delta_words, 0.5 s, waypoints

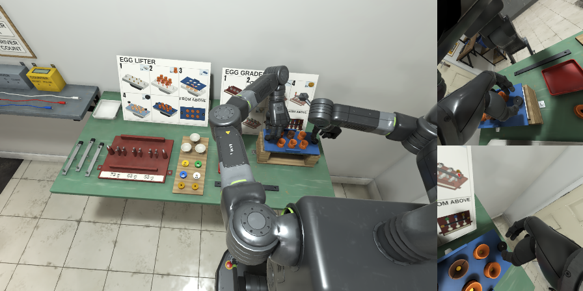R 441 691 554, 0 100 0, 92 0 40, 32, tips 15 23 124, 23 70 126, 6 71 125, -10 40 66, -22 39 60. L 239 688 566, 0 100 -1, -22 0 98, 32, tips 15 -23 124, 24 -70 125, 6 -70 125, -10 -40 66, -22 -39 59. Base. Camera 842, 4 81 58, 100 -4 0

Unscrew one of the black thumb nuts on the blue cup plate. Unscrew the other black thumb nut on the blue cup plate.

R down 15 cw 27 open 1t500500500m500500500r500500499l500500500 L right 1 down 15 away 1 cw 40 open 1t500500500i500500500m500500500r500500500l500500500 B500500500
